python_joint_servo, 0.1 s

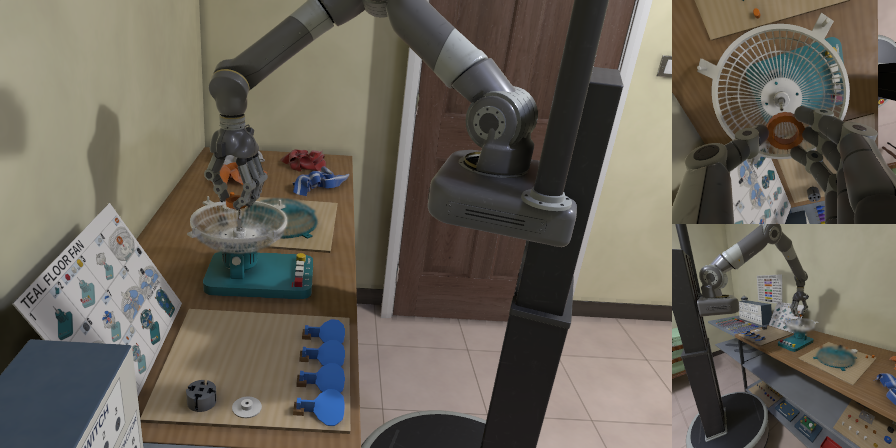R joints 16 49 35 90 -50 62 -168, 653 84 249, -2 -1 -100, -100 -3 2, 45, tips 0 -33 175, 30 22 177, 0 35 179, -30 21 176. Torso joints 909. Base. Camera -50 1240 805, 32 -85 -42, -93 -37 6
arm.servo_j([0.279, 0.854, 0.611, 1.579, -0.871, 1.079, -2.926])
arm.gripper.move(0.045)
arm.move_thumb(0.000, -0.033, 0.175)
arm.move_index(0.030, 0.022, 0.177)
arm.move_middle(0.000, 0.035, 0.179)
arm.move_ring(-0.030, 0.021, 0.176)
torso.move(0.909)
base.move(0.000, 0.000, 0.000)

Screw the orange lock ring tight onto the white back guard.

arm.servo_j([0.289, 0.916, 0.585, 1.562, -0.904, 1.034, -2.976])
arm.gripper.move(0.030)
arm.move_thumb(0.000, -0.022, 0.172)
arm.move_index(0.030, 0.020, 0.176)
arm.move_middle(0.000, 0.019, 0.176)
arm.move_ring(-0.030, 0.020, 0.176)
